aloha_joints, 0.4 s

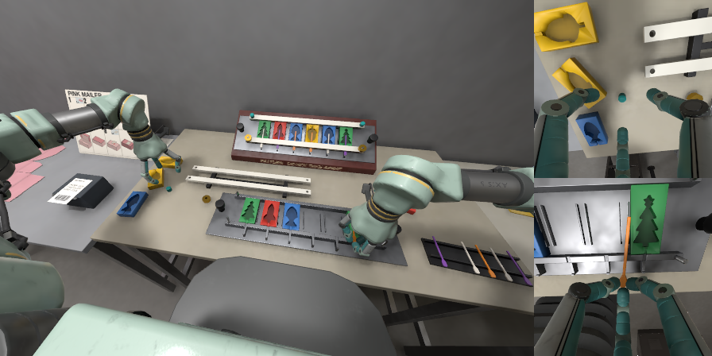R joints 91 47 -94 138 -126 106 0, 340 -185 81, 0 -1 -100, -52 -85 0, 6, tips 0 -13 146, 10 7 146, -7 4 144. L joints 102 63 -109 86 -114 98 -76, 498 457 85, 0 -1 -100, 39 -92 1, 76, tips 0 46 147, 39 -23 147, -40 -24 147. Torso joints 356. Base. Camera 105 14 541, 68 11 -73, 16 -99 0
[1.772, 1.108, -1.895, 1.500, -1.987, 1.718, -1.326, 0.53, 0.000, 0.046, 0.147, 0.039, -0.023, 0.147, -0.040, -0.024, 0.147, 1.595, 0.818, -1.649, 2.410, -2.192, 1.844, -0.008, 0.04, 0.000, -0.013, 0.146, 0.010, 0.007, 0.146, -0.007, 0.004, 0.144, 0.356, 0.000, 0.000, 0.000]

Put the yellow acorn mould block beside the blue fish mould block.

[1.689, 1.072, -1.897, 1.104, -1.924, 1.671, -1.545, 0.54, 0.000, 0.047, 0.147, 0.040, -0.023, 0.147, -0.040, -0.023, 0.147, 1.545, 0.363, -1.603, 2.234, -2.218, 1.882, 0.228, 0.00, 0.000, -0.010, 0.145, 0.007, 0.002, 0.144, -0.007, 0.004, 0.144, 0.356, 0.000, 0.000, 0.000]
